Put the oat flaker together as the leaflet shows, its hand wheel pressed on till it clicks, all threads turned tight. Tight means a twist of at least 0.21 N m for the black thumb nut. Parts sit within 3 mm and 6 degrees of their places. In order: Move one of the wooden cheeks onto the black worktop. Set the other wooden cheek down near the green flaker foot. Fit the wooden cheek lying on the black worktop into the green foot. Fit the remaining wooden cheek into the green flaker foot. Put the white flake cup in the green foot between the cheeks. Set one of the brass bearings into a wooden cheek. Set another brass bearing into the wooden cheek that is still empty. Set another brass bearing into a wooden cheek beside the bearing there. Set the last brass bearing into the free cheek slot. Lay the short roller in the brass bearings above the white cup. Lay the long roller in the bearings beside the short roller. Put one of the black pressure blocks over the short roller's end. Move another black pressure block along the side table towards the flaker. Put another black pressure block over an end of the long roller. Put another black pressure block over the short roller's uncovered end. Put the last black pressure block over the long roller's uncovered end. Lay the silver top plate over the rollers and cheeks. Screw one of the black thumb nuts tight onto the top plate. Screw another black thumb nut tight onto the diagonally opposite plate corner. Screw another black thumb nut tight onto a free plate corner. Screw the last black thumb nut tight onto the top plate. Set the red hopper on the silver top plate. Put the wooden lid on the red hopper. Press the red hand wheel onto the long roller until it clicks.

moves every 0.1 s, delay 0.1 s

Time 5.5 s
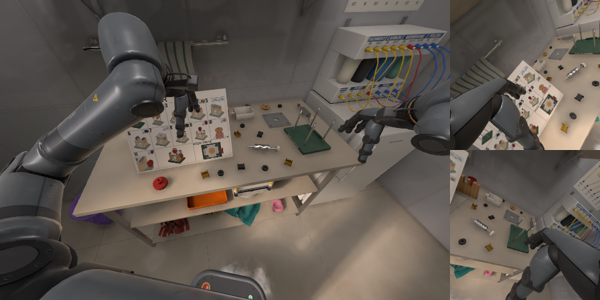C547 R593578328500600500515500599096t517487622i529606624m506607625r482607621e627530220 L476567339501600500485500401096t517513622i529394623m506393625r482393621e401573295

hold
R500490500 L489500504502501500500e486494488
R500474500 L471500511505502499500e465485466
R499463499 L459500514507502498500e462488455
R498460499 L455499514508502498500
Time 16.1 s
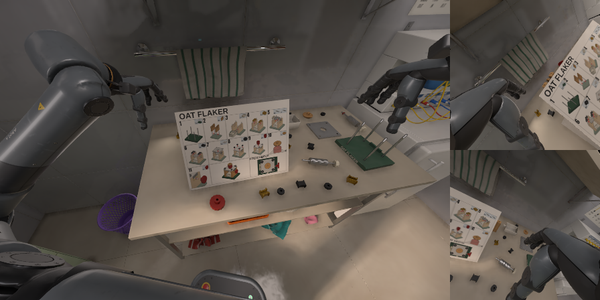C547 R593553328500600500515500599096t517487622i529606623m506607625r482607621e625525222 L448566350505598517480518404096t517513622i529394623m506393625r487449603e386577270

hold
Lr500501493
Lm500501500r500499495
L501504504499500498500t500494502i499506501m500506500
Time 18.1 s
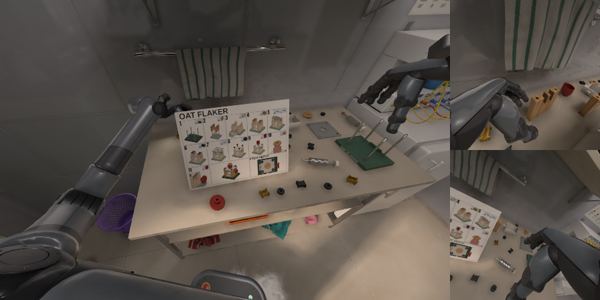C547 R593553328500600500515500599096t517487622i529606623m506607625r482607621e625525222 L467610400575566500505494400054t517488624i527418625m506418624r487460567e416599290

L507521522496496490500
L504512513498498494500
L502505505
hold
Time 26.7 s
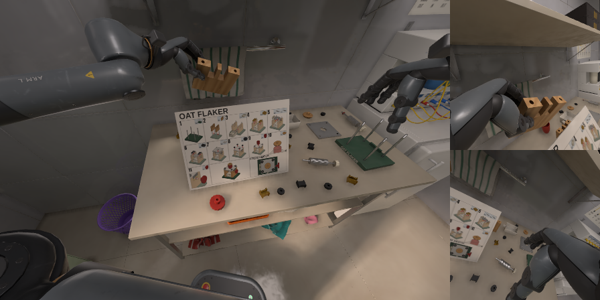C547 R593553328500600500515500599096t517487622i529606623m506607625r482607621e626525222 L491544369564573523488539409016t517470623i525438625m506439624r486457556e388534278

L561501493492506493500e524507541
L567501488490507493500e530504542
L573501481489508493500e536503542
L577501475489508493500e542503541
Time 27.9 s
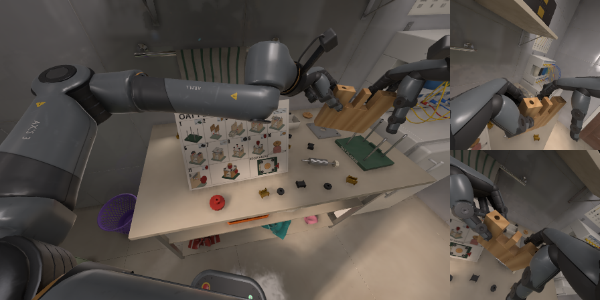C547 R593553328500600500515500599096t517487622i529606623m506607625r482607621e625525222 L575550331579554471464502407016t517470623i525438625m506438624r486457556e437538317

L521504476496503498500e521503503
L513502485e513503502
L506500493499501499500
L501500497
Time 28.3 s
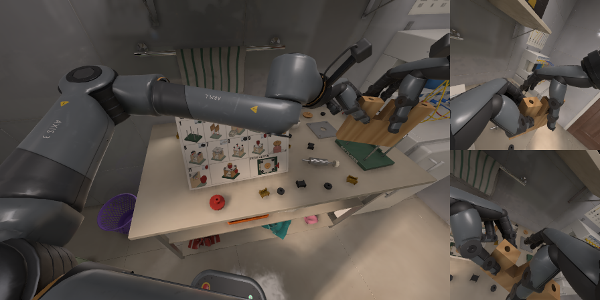C547 R593552328500600500514500599096t516486621i529606623m506607625r482607621e625525222 L582551324579552467462499407016t518470623i525437626m506439624r486457556e444539318

hold
Rt501502501
hold
Rt501503501 L503504500501501498500
L508513502501502496500
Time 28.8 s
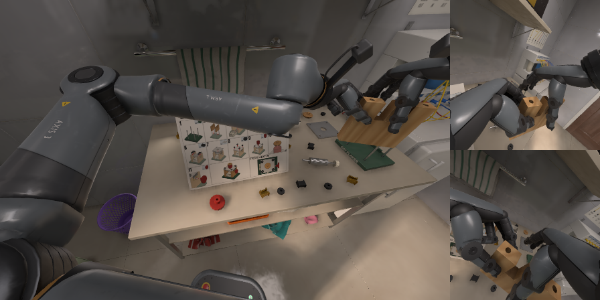C547 R593552328500600500514500599096t517486622i529606623m506607625r482607621e625525222 L582551324579551467462499408016t518470623i525437626m506439624r486457556e444540318

L515525505502503495500
Rt500499500 L522535510503504493500
L524540511503503493500e521548499
L522543510502500494500e522548495
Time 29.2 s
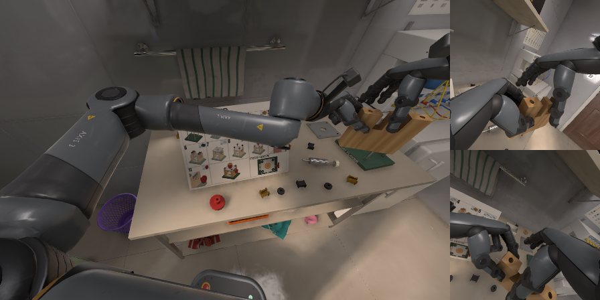C547 R593553328500600500515500599096t517488622i529606623m506607625r482607621e625525222 L590563327581546464458505410016t518470623i525438626m506439624r486457556e451557319

L516544509501495498500e517547491
L510546508500489503500e516540490
L505545508498485506500
L504544508498484507500t505459480i498528487m500519490
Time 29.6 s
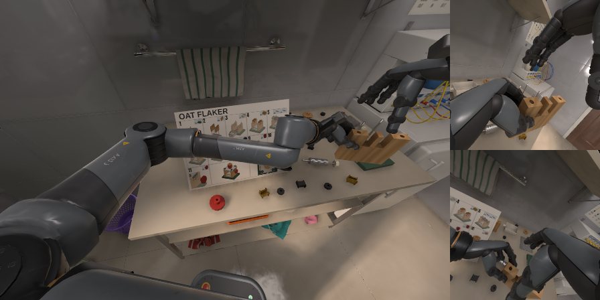C547 R593553328500600500515500599096t517487622i529606623m506607625r482607621e625525222 L596583331584547473467506406016t518470623i525438626m506439624r486457556e458573315

L499543508497484506500
L493539508495484504500e506521490
L488536509494484503500
L485534509494484503500
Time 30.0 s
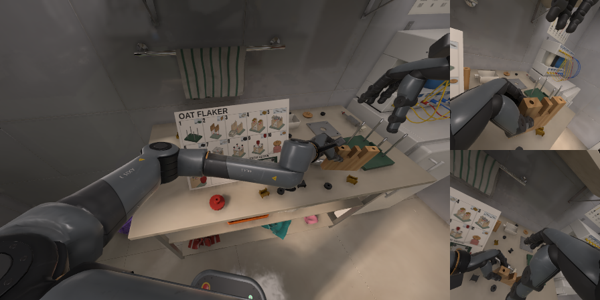C547 R593553328500600500515500599096t517487622i529606623m506607625r482607621e625524222 L595601336585553491490498400016t517470623i525438625m506439624r486457556e462584310

L486533508494486502500
L488532507495488502500e501515491
L492527504496492501500
L497518501
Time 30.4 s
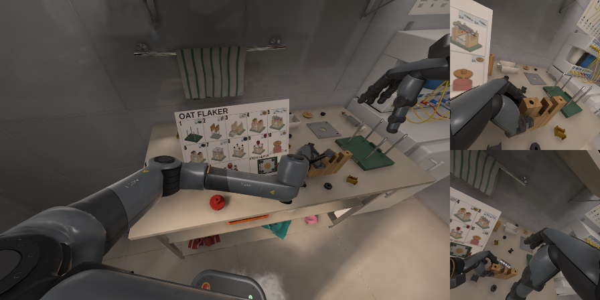C547 R593553328500600500515500599096t517487622i529606623m506607625r482607621e625524222 L589616340583555503510489401016t517470623i525438625m506438624r486457556e462591306

L499510500
hold
hold
hold
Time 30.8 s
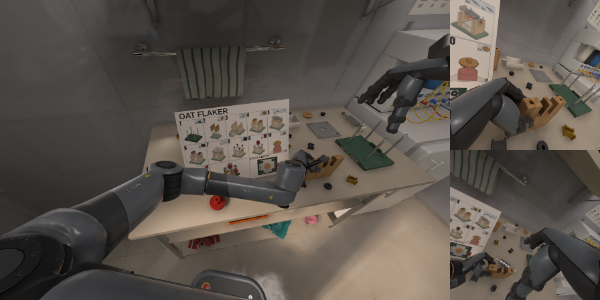C547 R593553328500600500515500599096t517487622i529606623m506607625r482607621e625525222 L589620340583555503512488401016t517470623i525438625m506438624r486457556e462592305

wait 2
L500500499
L500502500
L500504500
L500505500500500500500
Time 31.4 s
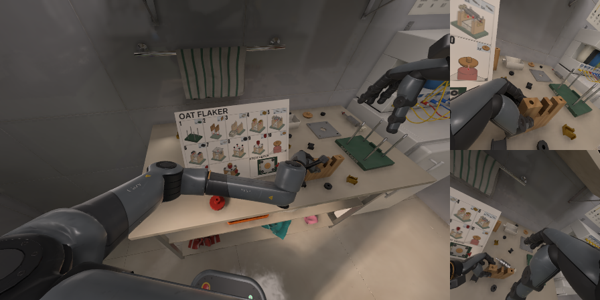C547 R593553328500600500515500599096t517487622i529606623m506607625r482607621e625525222 L589621340583555503512488401016t517470623i525438625m506438624r486457556e462593305

L499505499
L499505499
L500505500
L500499500
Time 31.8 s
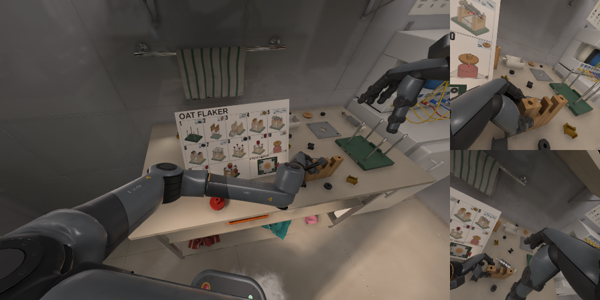C547 R593553328500600500515500599096t517487622i529606623m506607625r482607621e626525222 L589622340583555503511489401016t516470623i525438625m506438625r486457556e463594304

hold
hold
hold
hold
hold
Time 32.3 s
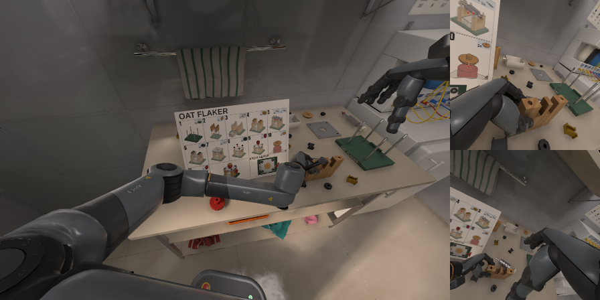C547 R593553328500600500515500599096t517487622i529606623m506607625r482607621e625525222 L589622340583555503512488401016t516470623i525438625m506438625r486457556e463594304

Lt505472490i498519493m500514494
Lt501493499i500505499m500503499
L501500500t500501500i500499500m500499500
Lt500501500i500498500m500499500
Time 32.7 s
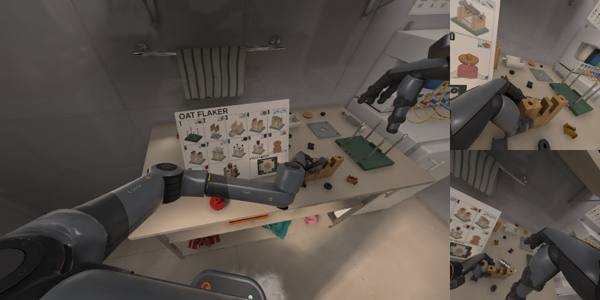C547 R593553328500600500515500599096t517487622i529606623m506607625r482607621e625525222 L589622340583555503512488401019t516473624i525437626m506437625r486457556e463594304

L500500500t500501499m500498499
Lt500501499i500498499m500498499
Lt501505499i501493499m500494499r500501502
Lt501509500i501489499m500490500r500501505
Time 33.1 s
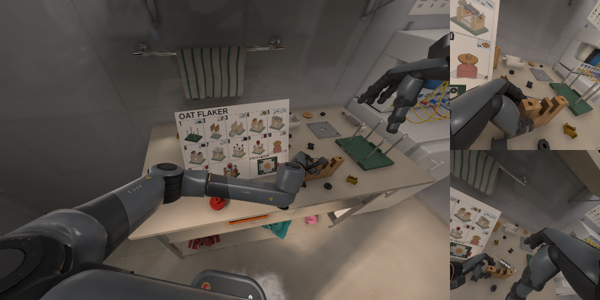C547 R593553328500600500515500599096t517487622i529606623m506607625r482607621e625525222 L589622340583555503512488401025t516475623i525434625m506434624r486457557e463594304

Lt501507500i501492500m500492500r500501505
Lt500503501r500501505
L498496500r500501505
L494484499r500501504
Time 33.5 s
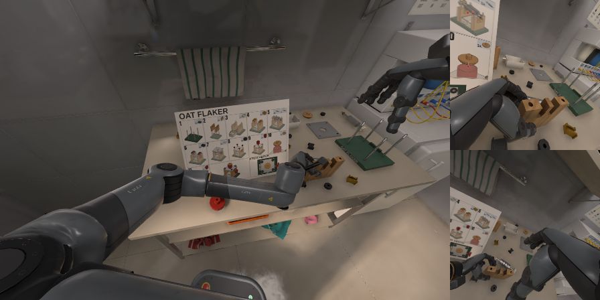C547 R593553328500600500515500599096t517487622i529606623m506607625r482607621e625525222 L589621340583555503512488401039t517482624i526426625m506426624r487459563e462593304

L488478497t500499500r500501503
L477488494e477497505
L472501493e472502502
L482504495
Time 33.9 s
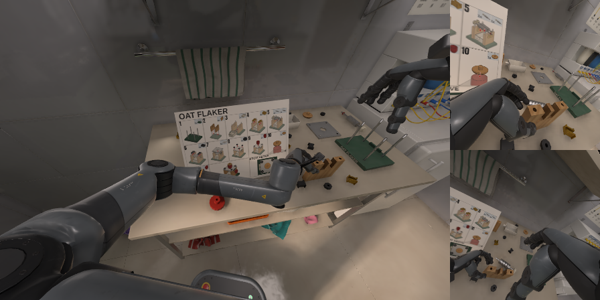C547 R593553328500600500515500599096t517487622i529606623m506607625r482607621e625525222 L580617338583555503512489401038t517481624i526426625m506426624r487460566e454593306

hold
L500500500
hold
L500500500
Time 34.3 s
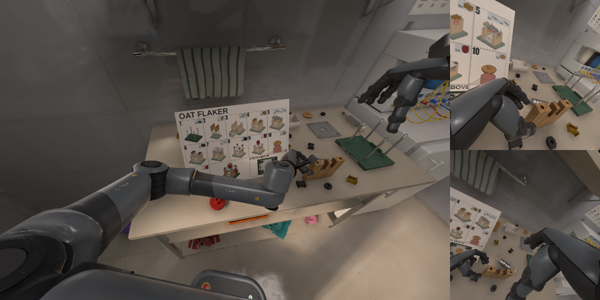C547 R593553328500600500515500599096t517487622i529606623m506607625r482607621e625524222 L579617337583555503512488401038t517481624i526426625m506426624r487460566e452593306

hold
hold
hold
L492494503502501504500
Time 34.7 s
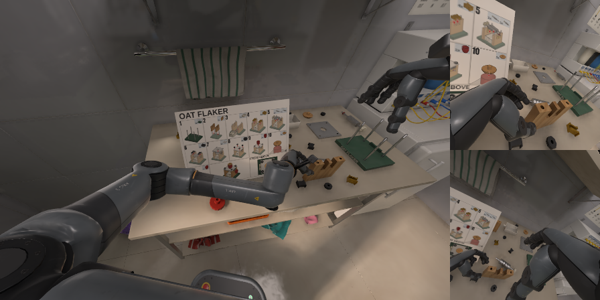C547 R593553328500600500515500599096t517487622i529606623m506607625r482607621e625524222 L579617337583555503512488401038t517481624i526426625m506426624r487460566e452593306

L483486506504502507500
L474477510507502511500
L467472513509503514500e477468516
L464469513510504515500e474463515
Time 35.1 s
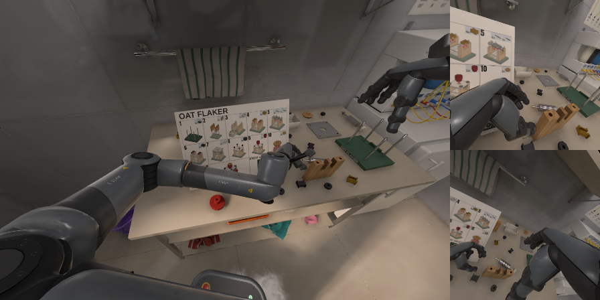C547 R593553328500600500515500599096t517487622i529606623m506607625r482607621e625524222 L568609341574567507509500400038t517481624i526426625m506426624r487460566e445584311

L463469513510504516500e474465511
L463469513510503516500e476466508
L464469513510503516500e476464506
L464470513510503515500e476464503
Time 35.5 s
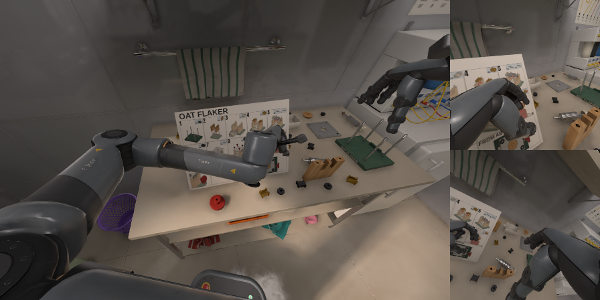C547 R593553328500600500515500599096t517487622i529606623m506607625r482607621e625525222 L552596347557581514502516401038t517481624i526426625m506426624r487460566e434569314

L464470513509503515500
L464470513509504516500
L464470513510504516500
L464471513510503516500e477468493
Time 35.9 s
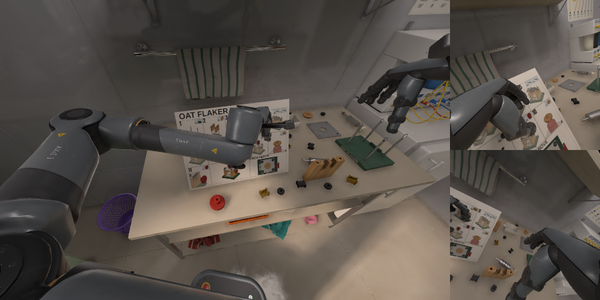C547 R593553328500600500515500599096t517487622i529606623m506607625r482607621e625525222 L533582353536590526490531405038t517481624i526426625m506426624r487460566e423555313

L464471513510503516500
L464470513510503516500
L465472512509503515500
L472477510507503512500
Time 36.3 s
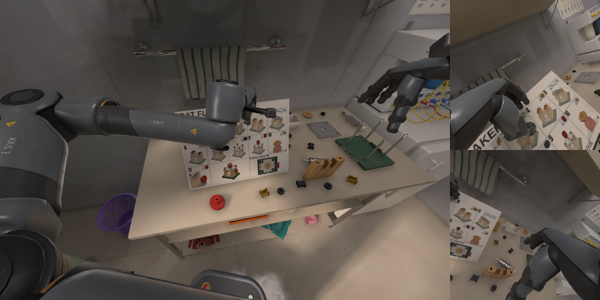C547 R593552328500600500515500599096t517487622i529606623m506607625r482607621e625524222 L519571359518591536479540411038t517481624i526426625m506426624r487460566e413543308

L480484507505502509500
L489492504503501505500
L497497501
hold
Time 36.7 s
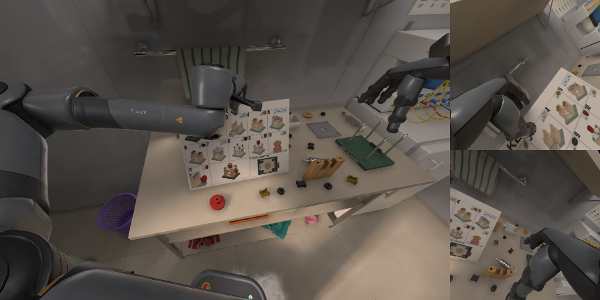C547 R593552328500600500515500599096t517487622i529606623m506607625r482607621e625524222 L513566360512591541474542413038t517481624i526426625m506426624r487460566e410540305

hold
B500500498
B500500493
B500500484
B500500474
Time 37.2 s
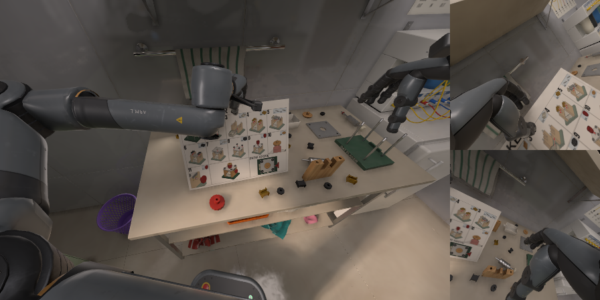C547 R593552328500600500515500599096t517487622i529606623m506607625r482607621e626524221 L513566360512591541474542413038t517481624i526426625m506426624r487460566e411540306

R502500499 L502500500 B500500465
B500500458
B500500451
B500500445
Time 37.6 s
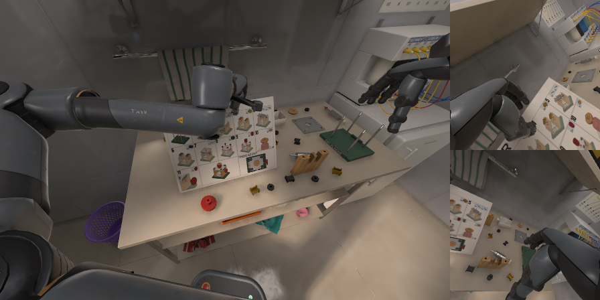C547 R593553328500600500515500599096t517487622i529606623m506607625r482607621e626525219 L514566360512591541474542413038t517481624i526426625m506426624r487460566e412541307

R500500499 B500500439
L501499499 B500500434
B500500429
B500500424
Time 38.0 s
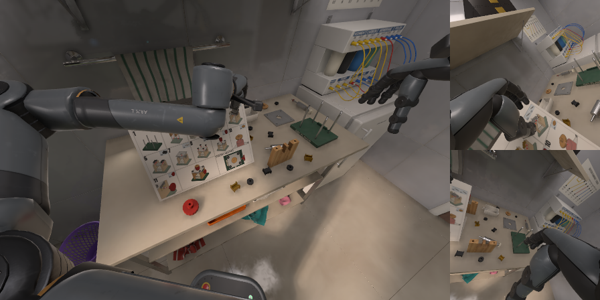C547 R593553328500600500515500599096t517487622i529606623m506607625r482607621e626525218 L514566360512591541474542413038t517481624i526426625m506426624r487460566e413540308

B500500420
R500499499 B500500418
B500500416
B500500415
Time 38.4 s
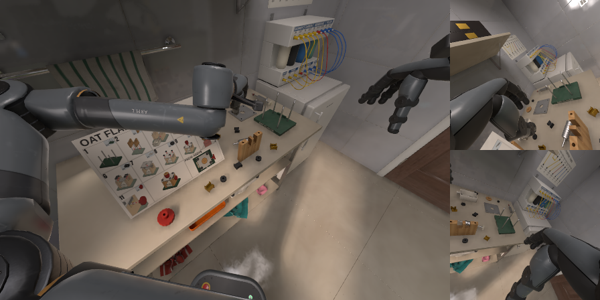C547 R593552328500600500515500599096t517487622i529606623m506607625r482607621e626525218 L514566360512591541474542413038t517481624i526426625m506426624r487460566e414540308

B500500415
B500500417
B500500419
L500500500 B500500422
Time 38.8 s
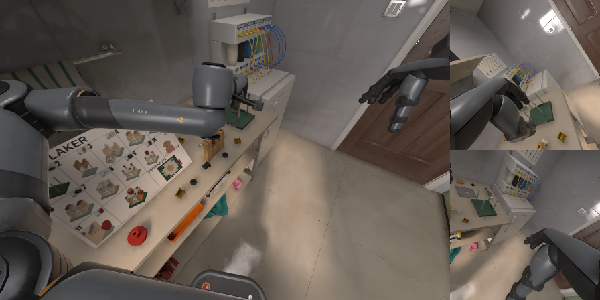C547 R593552328500600500515500599096t517487622i529606623m506607625r482607621e626525218 L514566360512591541474542413038t517481624i526426625m506426624r487460566e413540308

B500500425
R500500500 B500500431
B500500435
B500500441
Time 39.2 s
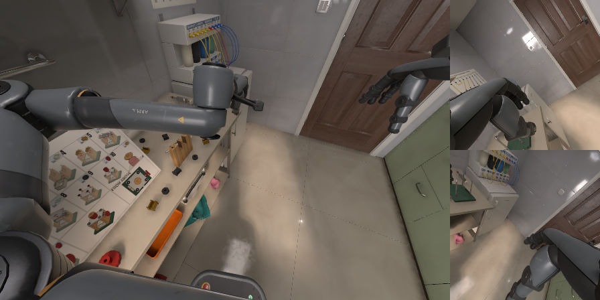C547 R593552328500600500514500599096t517487622i529606623m506607625r482607621e626525219 L514566360512591541474542413038t517481624i526426625m506426624r487460566e413541308

L499500499 B500500448
R499500500 L498500500 B500500455
B500500463
B500500471
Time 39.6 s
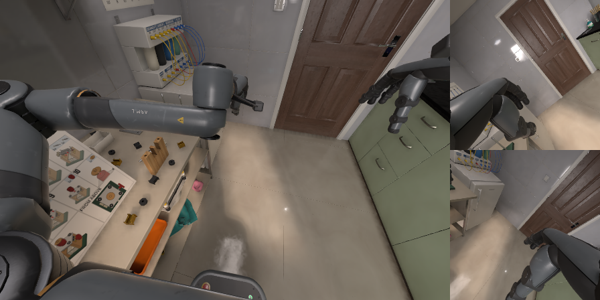C547 R593553328500600500515500599096t517487622i529606623m506607625r482607621e625525220 L514566360512591541474542413038t517481624i526426625m506426624r487460566e411541307

L499500500 B500500479
R499500501 B500500487
R498499501 L498500500
B505500500
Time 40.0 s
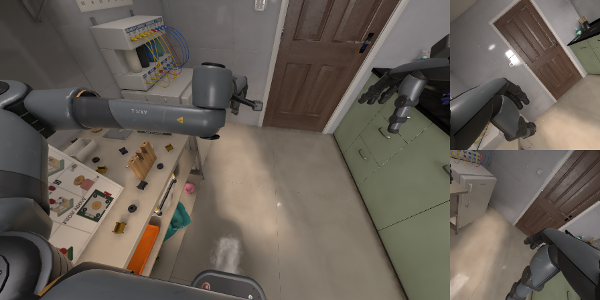C547 R593553328500600500514500599096t517487622i529606623m506607625r482607621e625525222 L514566360512591541474542413038t517481624i526426625m506426624r487460566e410541306

B513500501
R500501502 B521500501
B529500501
B537500501
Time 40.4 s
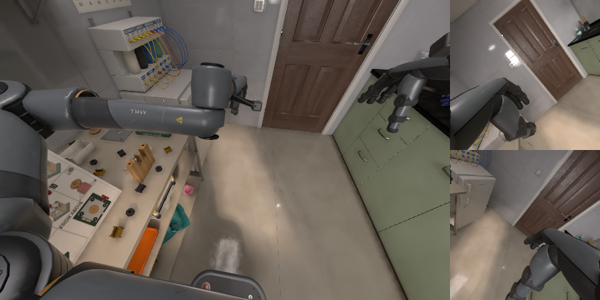C547 R593552328500600500515500599096t517487622i529606623m506607625r482607621e626525224 L513566361512591541474543413038t517481624i526426625m506426624r487460566e411541308

B545500500
B551500500
B557500500
B562500501
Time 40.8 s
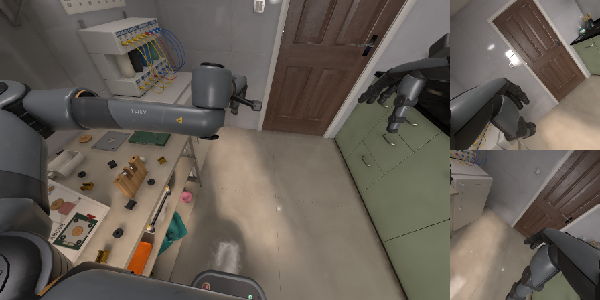C547 R593552328500600500515500599096t517487622i529606623m506607625r482607621e626525226 L513566361512591541474542413038t517481624i526426625m506426624r487460566e411541309

B565500501
B567500501
B570500500
B571500500
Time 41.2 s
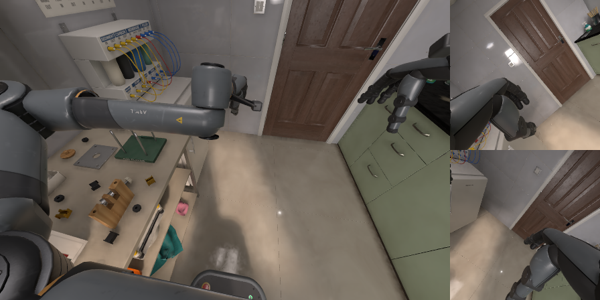C547 R593552328500600500515500599096t517487622i529606623m506607625r482607621e626524226 L513566360512591541474542413038t517481624i526426625m506426624r487460566e411541309

B571500500
B570500501
B567500501
B564500501
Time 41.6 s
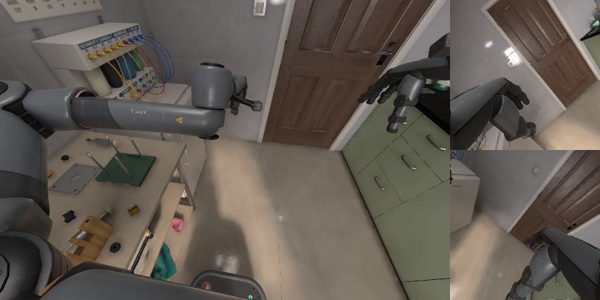C547 R593553328500600500515500599096t517487622i529606623m506607625r482607621e626524225 L513566360512591541474542413038t517481624i526426625m506426624r487460566e411541309

B560500500
B555500500
B548500500
B542500500
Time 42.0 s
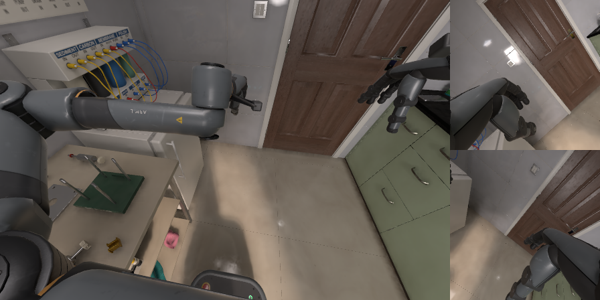C547 R593553328500600500515500599096t517487622i529606623m506607625r482607621e626524224 L513567360512591540474542413038t517481624i526426625m506426624r487460566e410540307

B535500500
B527500500
B519500500
B510500500
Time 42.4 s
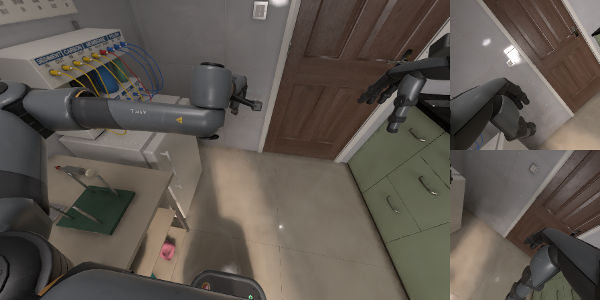C547 R593553328500600500515500599096t517487622i529606623m506607625r482607621e625524222 L513567360512591540474542413038t517481624i526426625m506426624r487460566e410540306

B503500502
B500500509
B500500520
R499500501 B500500532
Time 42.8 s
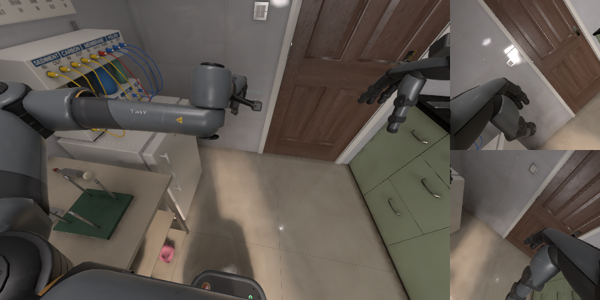C547 R593552328500600500515500599096t517487622i529606623m506607625r482607621e625525224 L513566361512591541474542413038t517481624i526426625m506426624r487460566e409541305

L498501502 B500500542
B500500551
R498499500 B500500558
B500500565
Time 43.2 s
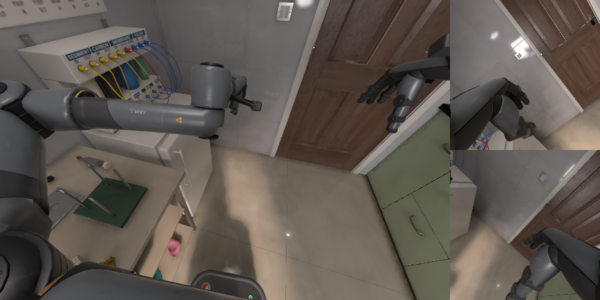C547 R593553328500600500514500599096t517487622i529606623m506607625r482607621e625524225 L513566360512591541474542413038t517481624i526426625m506426624r487460566e408540303

L499500499500499500500 B500500571
B500500576
B500500579
B500500582
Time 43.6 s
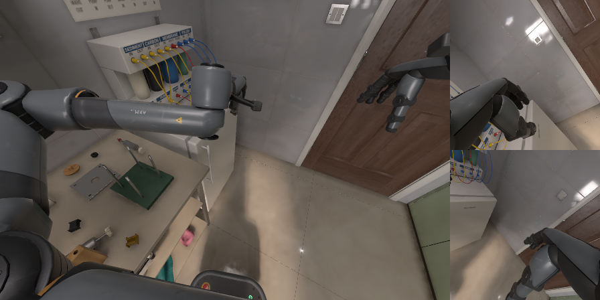C547 R593553328500600500515500599096t517487622i529606623m506607625r482607621e625524226 L513566360511591541475542413038t517481624i526426625m506426624r487460566e407541302

L499499500 B500500581
Le499496499 B500500580
B500500577
B500500574
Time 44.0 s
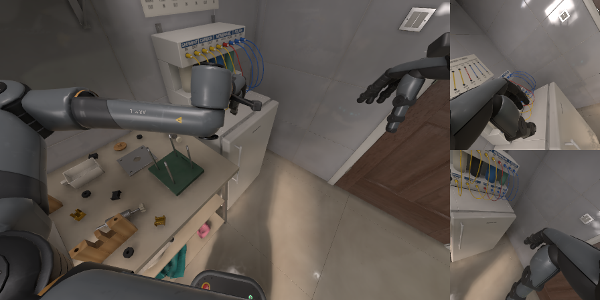C547 R593553328500600500515500599096t517487622i529606623m506607625r482607621e625524226 L513566361511591541475542413038t517481624i526426625m506426624r487460566e407540302

B500500567
B500500560
L501500499 B500500552
B500500543
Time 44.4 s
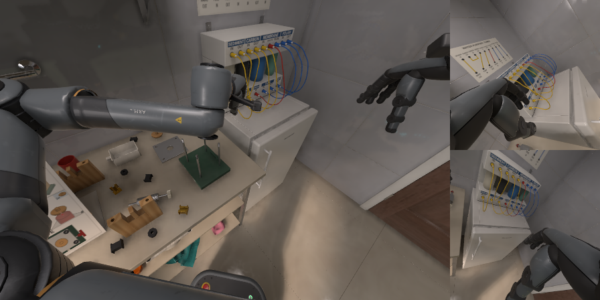C547 R593553328500600500515500599096t517487622i529606623m506607625r482607621e625524224 L513566360511591541475542413038t517481624i526426625m506426624r487460566e409540303

R501500499 B500500533
B500500522
R501500499 L502500500 B500500511
R502500499 L502500500500501500500
